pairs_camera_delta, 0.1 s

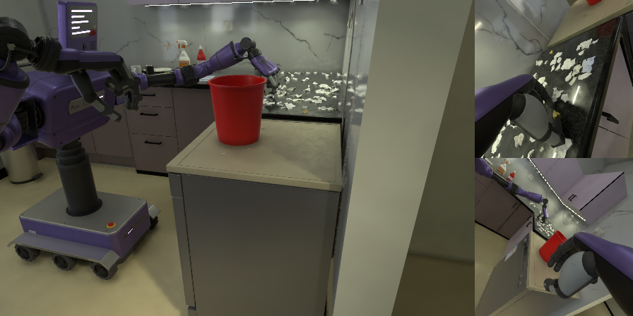R -364 -157 1006, 38 76 53, 55 -65 53, 36, tips 26 51 217, 41 113 219, 11 113 219, -17 70 115, -37 68 105. L 195 -411 2031, 17 85 49, -63 -29 72, 23, tips 28 -47 195, 29 -116 197, 11 -76 130, -17 -70 116, -37 -68 105. Camera 1347, -2 -91 -42

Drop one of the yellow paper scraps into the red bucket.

R: position x=+1 y=-1 z=+0 grip=+1 thumb thumb_x=+0 thumb_y=+0 thumb_z=+0 index index_x=+0 index_y=+0 index_z=+0 middle middle_x=+0 middle_y=+1 middle_z=+0 ring ring_x=-1 ring_y=+0 ring_z=-1 little little_x=+0 little_y=+0 little_z=+0 | L: position x=+0 y=+7 z=+3 rotation rx=+0.3 ry=+0.0 rz=+0.3 grip=-2 thumb thumb_x=+1 thumb_y=-2 thumb_z=+1 index index_x=+0 index_y=+3 index_z=+0 middle middle_x=+0 middle_y=+0 middle_z=-3 ring ring_x=+0 ring_y=-1 ring_z=-3 little little_x=+0 little_y=+0 little_z=-2
